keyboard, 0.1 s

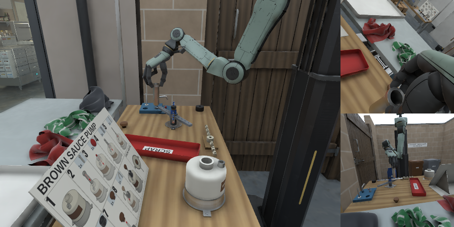R -72 274 1082, -1 100 1, -95 0 -31, 33, tips 19 29 148, 31 80 150, 7 82 150, -14 52 68. Base. Camera 531, 0 38 93, 100 -1 0

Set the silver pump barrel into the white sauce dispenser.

> d8 r3 s22 q3 x15
